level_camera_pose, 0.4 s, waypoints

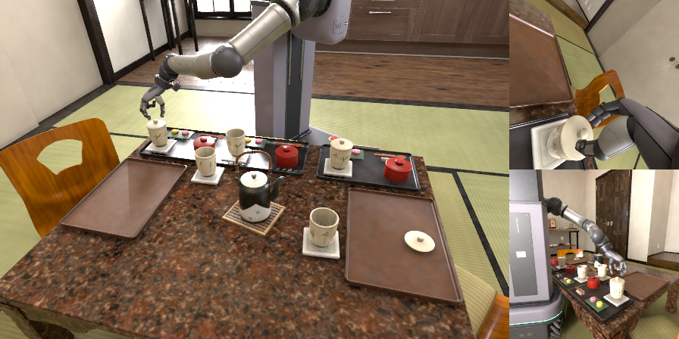R -384 521 1084, 0 100 0, -96 0 -27, 33, tips 12 16 105, 20 62 106, 5 62 105, -9 34 55. Base. Camera 996, -2 58 81, 100 3 0
R404630521500600500404500473033t500500500i500500500m500500500r500500500 B500500500

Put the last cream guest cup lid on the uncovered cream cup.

R435628497500600500411500455032t500501500
